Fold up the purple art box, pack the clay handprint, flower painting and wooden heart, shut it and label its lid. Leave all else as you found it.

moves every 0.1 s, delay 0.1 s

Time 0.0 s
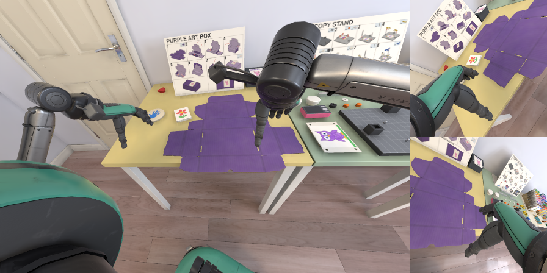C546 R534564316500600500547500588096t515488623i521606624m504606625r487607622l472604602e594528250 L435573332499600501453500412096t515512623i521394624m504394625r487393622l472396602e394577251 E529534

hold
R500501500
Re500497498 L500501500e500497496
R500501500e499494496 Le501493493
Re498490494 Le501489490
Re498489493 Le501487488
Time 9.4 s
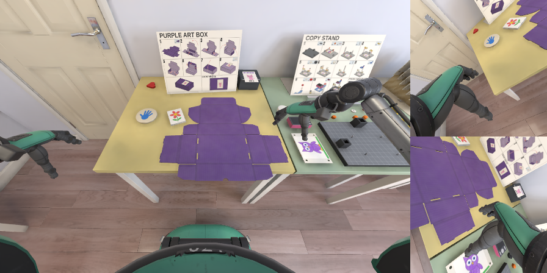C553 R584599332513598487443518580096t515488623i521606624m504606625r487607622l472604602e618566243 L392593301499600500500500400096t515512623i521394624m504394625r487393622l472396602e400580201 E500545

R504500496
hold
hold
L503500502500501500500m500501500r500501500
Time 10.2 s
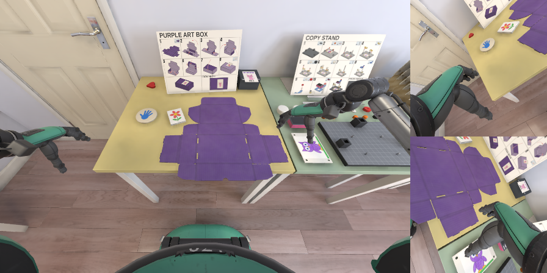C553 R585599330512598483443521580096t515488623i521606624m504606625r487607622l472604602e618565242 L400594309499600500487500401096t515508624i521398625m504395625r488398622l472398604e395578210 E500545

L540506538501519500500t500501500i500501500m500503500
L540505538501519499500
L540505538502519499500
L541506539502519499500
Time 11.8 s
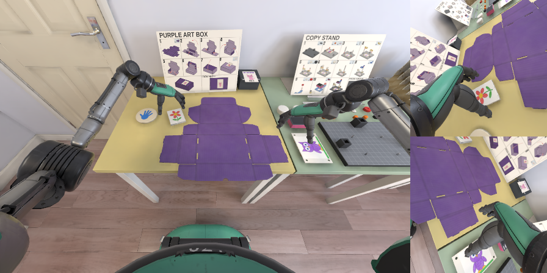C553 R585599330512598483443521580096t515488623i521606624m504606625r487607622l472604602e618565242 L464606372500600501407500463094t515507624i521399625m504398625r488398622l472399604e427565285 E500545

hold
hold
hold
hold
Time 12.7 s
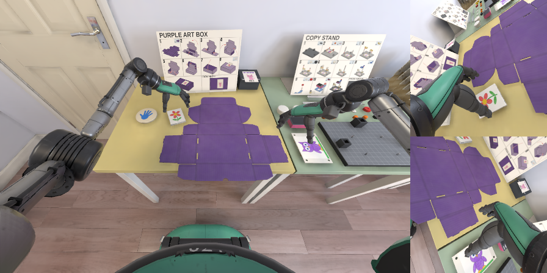C553 R585599330512598483443521580096t515488623i521606624m504606625r487607622l472604602e618565242 L465606373500600502407501464094t515507624i521399625m504398625r488398622l472399604e428565286 E500545

L488524507
L490528506
L496522503
L500513501
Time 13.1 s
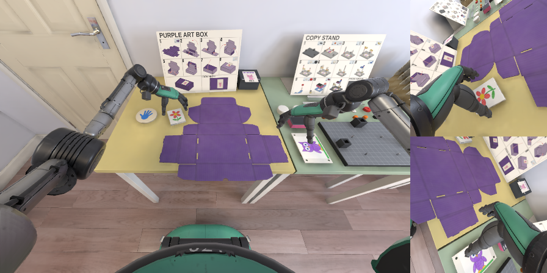C553 R585599330512598483443521580096t515488623i521606624m504606625r487607622l472604602e618565242 L462615375500600501407501464094t515507624i521399625m504398625r488398622l472399604e430564286 E500545

hold
hold
hold
hold
hold
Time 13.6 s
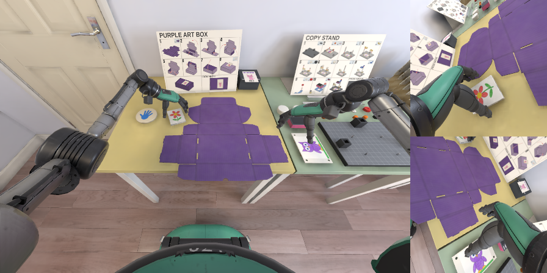C553 R585599330512598483443521580096t515488623i521606624m504606625r487607622l472604602e618565242 L462617375500600502407501464094t515507624i521399625m504398625r488398622l472399604e430565286 E500545

hold
L499499499
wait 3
L500501500
L500502500
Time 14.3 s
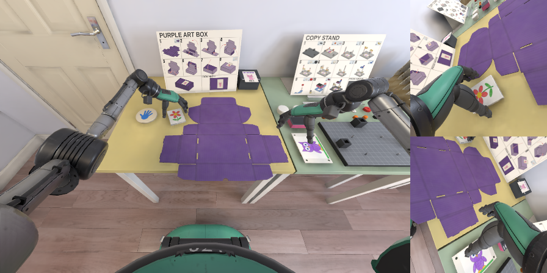C553 R585599330512598483443521580096t515488623i521606624m504606625r487607622l472604602e618565242 L462617375500600502407501464094t515507624i521399625m504398625r488398622l472399604e430565286 E500545

L500503500
L500503500
L500503500
L500503500
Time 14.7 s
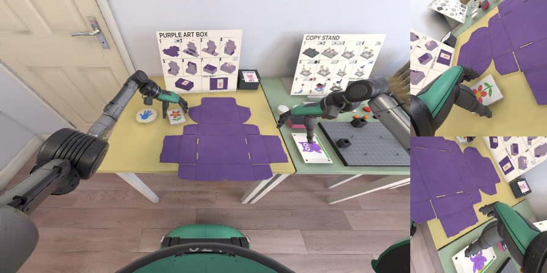C553 R585599330512598483443521580096t515488623i521606624m504606625r487607622l472604602e618565242 L462619375500600502407501464094t515507624i521399625m504398625r488398622l472399604e431565286 E500545

L500503500
hold
hold
hold
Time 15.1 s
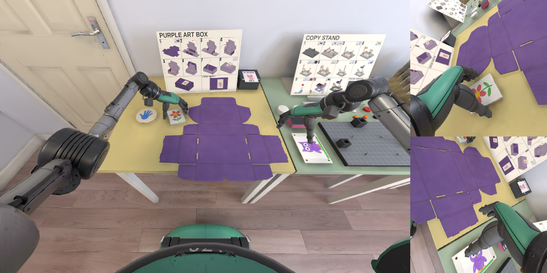C553 R585599330512598483443521580096t515488623i521606624m504606625r487607622l472604602e618565242 L462620375500600502407501464094t515507624i521399625m504398625r488398622l472399604e431565286 E500545

Lt500496500i500505500m500505500r500505500l500502501
hold
Lt500496500i500505500m500505500r500505500
Lt500496500i500505500m500505500r500505500
Lt500496500i500505500m500505500r500505500
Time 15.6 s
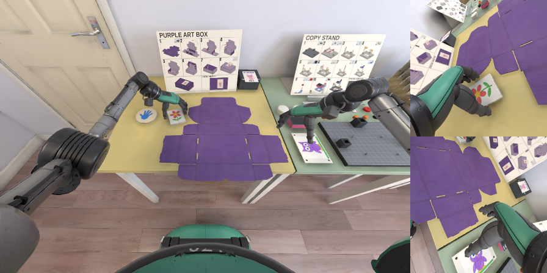C553 R585599330512598483443521580096t515488623i521606624m504606625r487607622l472604602e618565242 L462620375500600502407501464083t515503625i521405625m504404625r488404622l472401605e431565286 E500545

Lt500496500i500505500m500505500r500505500l500501500
Lt500496500i500505500m500505500r500505500
Lt500496500i500505500m500505500r500505500
Lt500496500i500505500m500505500r500505500l500502501
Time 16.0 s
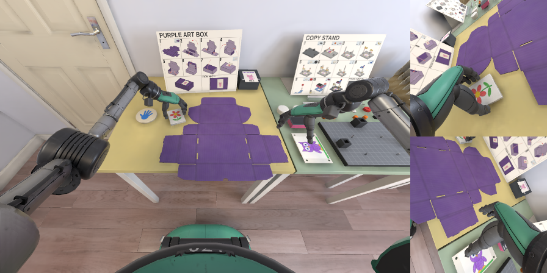C553 R585599330512598483443521580096t515488623i521606624m504606625r487607622l472604602e618565242 L462620375500600502407501464071t515497625i521412625m504411625r488411622l472402605e431565286 E500545

Lt500496500i500505500m500505500r500505500l501507503
Lt500496500i500505500m500505500r500505500l501512504
Lt500496500i500505500m500505500r500505500l501514503
Li500505500m500505500r500505500
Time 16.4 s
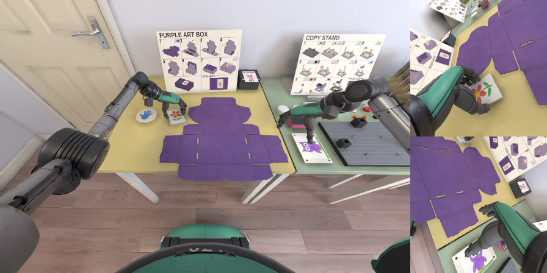C553 R585599330512598483443521580096t515488623i521606624m504606625r487607622l472604602e618565242 L462620375500600502407501464062t515493625i521417625m504416625r488416622l473411608e431565286 E500545

Lt500496500i500505500m500505500r500505500l500506500
Li500505500m500505500r500505500l500505500
Lt500496500i500505500m500505500r500505500l500505500
Lt500496500i500505500m500505500r500505500l500505500
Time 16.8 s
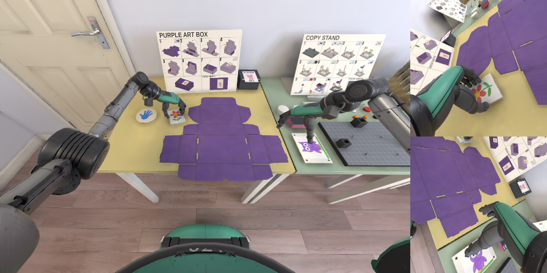C553 R585599330512598483443521580096t515488623i521606624m504606625r487607622l472604602e618565242 L462620375500600502407501464051t515489625i521424625m504423625r488423622l473421609e431565286 E500545

Lt500496500i500505500m500505500r500505500l500505500
Lt500495500i500505500m500505500r500505500l500505500
Lt500495500i500505500m500505500r500505500l500505500
Lt500495500i500505500m500505500r500505500l500505500
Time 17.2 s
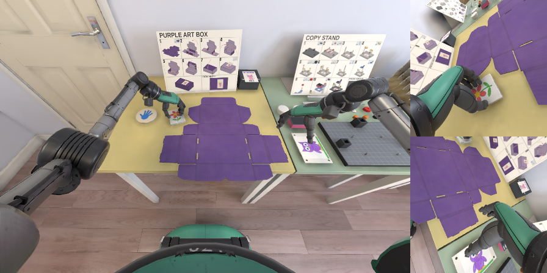C553 R585599330512598483443521580096t515488623i521606624m504606625r487607622l472604602e618565242 L462620375500600502407501464039t515484625i521430625m504429625r488429622l473427609e431565286 E500545

Lt500495500i500505500m500505500r500505500l500505500
Lt500494500i500505500m500505500r500505500l500505500
Lt500494500i500505500m500505500r500505500l500505500
Lt500494500i500505500m500505500r500505500l500505500
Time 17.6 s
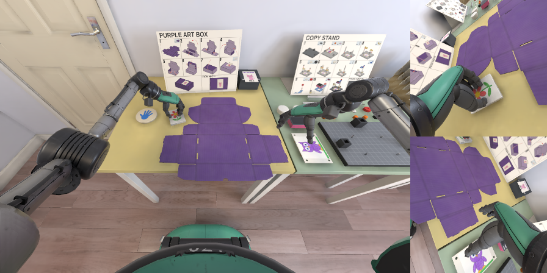C553 R585599330512598483443521580096t515488623i521606624m504606625r487607622l472604602e618565242 L462620375500600502407501464027t515477625i521436625m504435625r488435622l473433609e431565286 E500545

Lt500494500i500505500m500505500r500505500l500505500
Lt500494500i500505500m500505500r500505500l500505500
Lt500494500i500506500m500505500r500505500l500505500
Lt499494500i500506500m500505500r500505500l500505500
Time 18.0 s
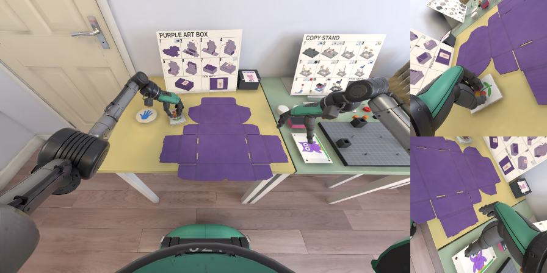C553 R585599330512598483443521580096t515488623i521606624m504606625r487607622l472604602e618565242 L462620375500600502407501464014t516471625i521442626m504441625r488441622l472440609e431565286 E500545

Lt499494500i500506500m500505500r500505500l500505500
Lt500494500i500506500m500505500r500505500l500505500
Lt500494500m500505500r500505500l500504500
Lt500494500m500504500
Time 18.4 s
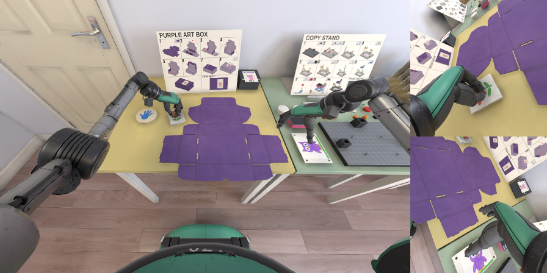C553 R585599330512598483443521580096t515488623i521606624m504606625r487607622l472604602e618565242 L462620375500600502407501464001t515464625i521449626m504447626r488447622l472446609e431565286 E500545

L500501500t500494500
Lt500496499i500502499m500501499
L500501500t501493497i500504498m500502499
Lt501494498i500503499
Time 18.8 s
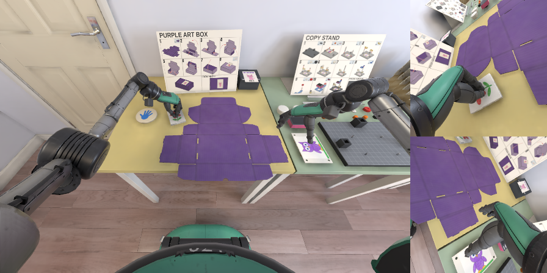C553 R585599330512598483443521580096t515488623i521606624m504606625r487607622l472604602e618565242 L462620375500600502407501464000t515460625i521449626m504450625r488449622l472447609e431565287 E500545

Lt501495498
L500500499
L500501499
L500501500
Lt501494498i499504498
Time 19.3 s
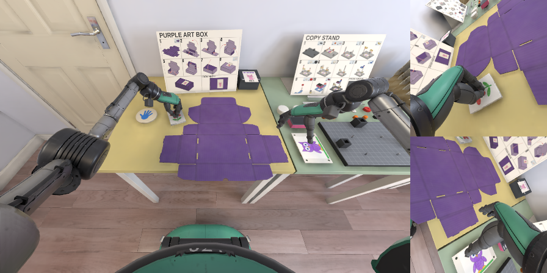C553 R585599330512598483443521580096t515488623i521606624m504606625r487607622l472604602e618565242 L462620375500600502407501464000t515459624i521449626m504450625r488449622l472447609e431565287 E500545

Lt501489496i499507497m500503499
Lt501486495i499508497
hold
L500496500
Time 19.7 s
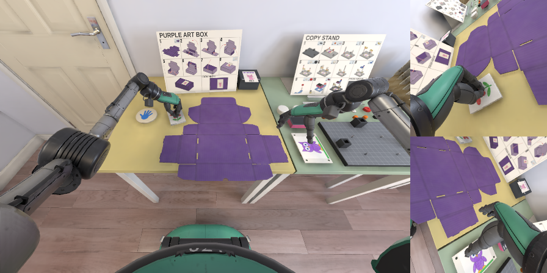C553 R585599330512598483443521580096t515488623i521606624m504606625r487607622l472604602e618565242 L462620375500600502407501464000t514457624i521449626m504451625r488449622l472447609e431565287 E500545

L500488499
L500481499m500503498
L499480499
L499484500
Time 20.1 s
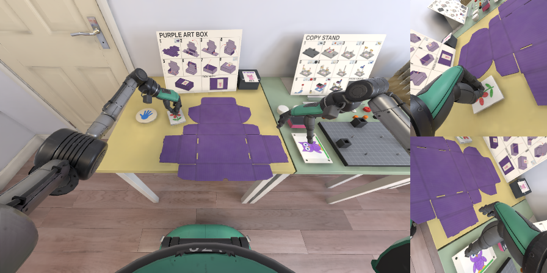C553 R585599330512598483443521580096t515488623i521606624m504606625r487607622l472604602e618565242 L462614375500600502407501464000t514457623i521449626m504451625r488449622l472447609e429565286 E500545

L500492500
Lt502491497i499507497m500502499
Lt501498500i500503499m500500501
Lt501499499m501500500
L500499500t500503501i501497501m500495502r499496501l499496501
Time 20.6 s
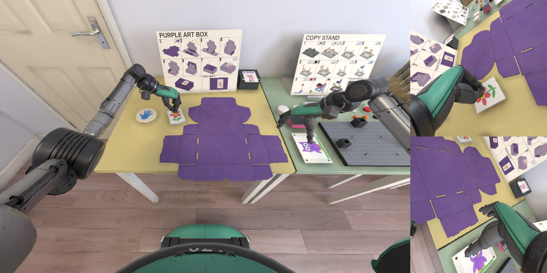C553 R585599330512598483443521580096t515488623i521606624m504606625r487607622l472604602e618565242 L462612375500600502407501464000t514458624i521449626m504450625r488449622l472447609e429564286 E500545

Lt500521503i501479504m499481504r498477505l496480503
Lt498541502i502457502m499453503r499455503l498459498
Lt501547499i500450497m500452500r499453499l501457493
Lt501534497i499464495m501466497r502468496l502473493
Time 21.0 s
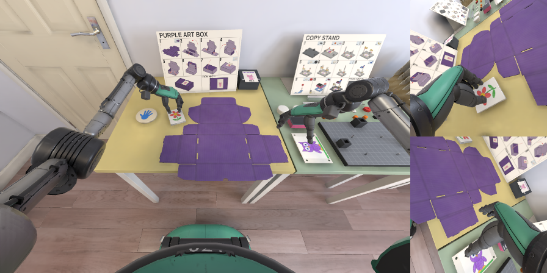C553 R585599330512598483443521580096t515488623i521606624m504606625r487607622l472604602e618565242 L462612375500600502407501464066t513493627i523413629m503411630r486410626l469410609e429564286 E500545

Lt502519496l503489495
Lm500493497r501493498l501494496
Ll501495497
Lm500497499
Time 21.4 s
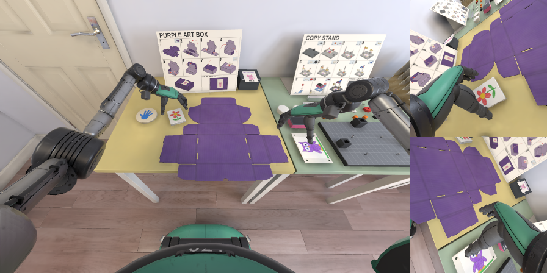C553 R585599330512598483443521580096t515488623i521606624m504606625r487607622l472604602e618565242 L462612375500600502407501464096t515511623i521394624m504395625r487394622l472397603e429564286 E500545

L500505500t500496501i500501500m501500500r500503500l500501501
L500515502t500492502i500503501m500502500r500504500
L500521503t500498501i500502501r500502500l500501501
L500520502i500502501m500503500r500501500l500501501
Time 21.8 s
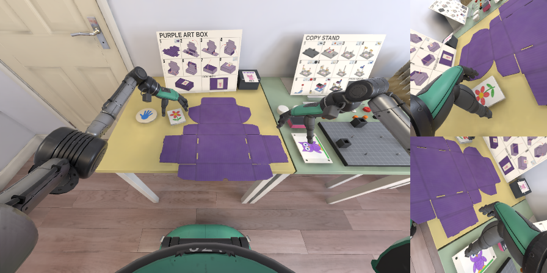C553 R585599330512598483443521580096t515488623i521606624m504606625r487607622l472604602e618565242 L462616376500600502407501464096t515507624i521396625m504395625r487397622l472398603e430564287 E500545

L500514500
hold
hold
hold
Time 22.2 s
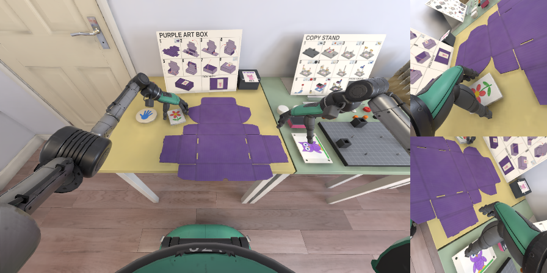C553 R585599330512598483443521580096t515488623i521606624m504606625r487607622l472604602e618565242 L462621376500600502407501464096t515509624i521398625m504398625r487397622l472398604e432564287 E500545

L500501500
L500502500
L500503500
L500503500
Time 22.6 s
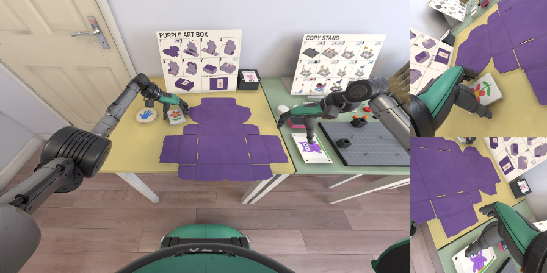C553 R585599330512598483443521580096t515488623i521606624m504606625r487607622l472604602e618565242 L462622376500600502407501464096t515509624i521398625m504398625r487397622l472398604e432564287 E500545

L500503500
L500503500
L500503500
hold
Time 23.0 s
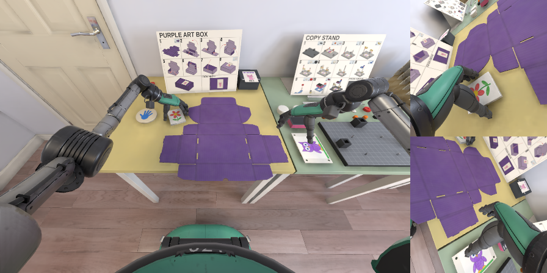C553 R585599330512598483443521580096t515488623i521606624m504606625r487607622l472604602e618565242 L462623376500600502407501464096t515509624i521398625m504398625r487397622l472398604e433564287 E500545

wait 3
L500501500
L500502500
hold
L500502499
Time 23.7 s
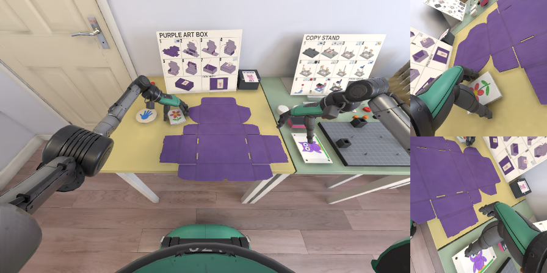C553 R585599330512598483443521580096t515488623i521606624m504606625r487607622l472604602e618565242 L462624376500600502407501464096t515509624i521398625m504398625r487397622l472398604e433564288 E500545

Lt500499500
hold
L500502500500500500500
hold
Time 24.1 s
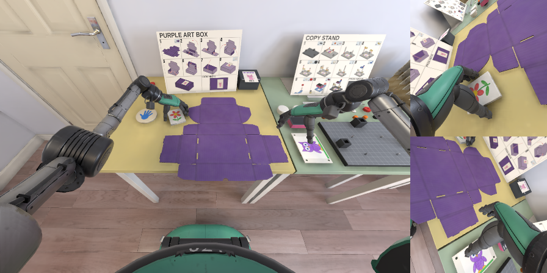C553 R585599330512598483443521580096t515488623i521606624m504606625r487607622l472604602e618565242 L462624376500600502407501464096t515509624i521398625m504398625r487397622l472398604e433564288 E500545

hold
Lt500492501i500503500m500506500r500504500l501502501
hold
L500501499i500504500r500504500
Lt500493501i500504500m500506501r500504500l500502501
Lt500494501i500505500m500506501r500504500
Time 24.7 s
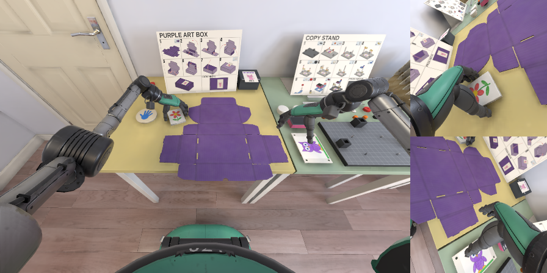C553 R585599330512598483443521580096t515488623i521606624m504606625r487607622l472604602e618565242 L462624376500600502407501464088t515505624i521401626m504403625r487401622l472400605e433564288 E500545

Lt500494500r500504500l500502501
Li500504500m500505500r500504500
Lt500495500i500504500m500505500r500504500l500502501
L499501500t500493501i500504500m500505500r500504500l500502501
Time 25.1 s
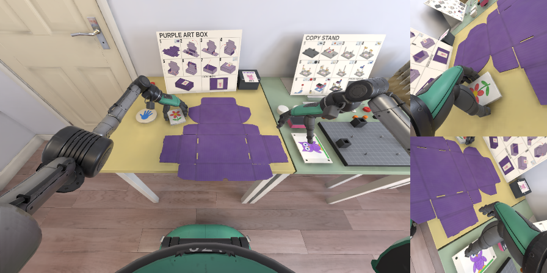C553 R585599330512598483443521580096t515488623i521606624m504606625r487607622l472604602e618565242 L462624376500600502407501464079t515502624i521408626m504408625r488407622l472402606e433564287 E500545

Li500504500m500505500r500504500l500502501
Li500504500m500505500r500504500l500503501
L500502500t500499500i500504500m499500500r500504500l500504502
Lt500497500i500501500m500501500r500505500l500506502
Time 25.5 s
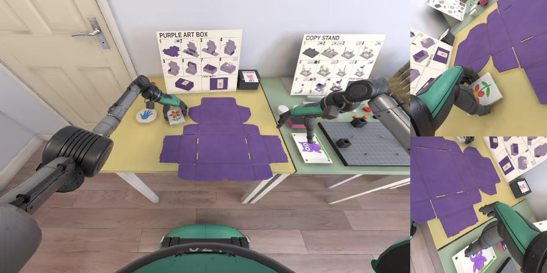C553 R585599330512598483443521580096t515488623i521606624m504606625r487607622l472604602e618565242 L462623376500600502407501464073t515500624i521412626m504411625r488411622l472406607e433564288 E500545

Lt500490501i500502500m500501500l500507502
L500501500t501484501i500505500m500503500r500501500
Lt500482500
Lt500483500i500506500m500504499r500501500l500502500
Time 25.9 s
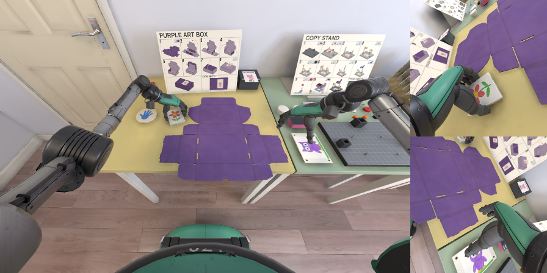C553 R585599330512598483443521580096t515488623i521606624m504606625r487607622l472604602e618565242 L462623376500600502407501464072t515498625i521412625m504412626r487412622l472413609e433564288 E500545

Li500507500
Lm500505499
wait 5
L500492500
L500484499
L499480499
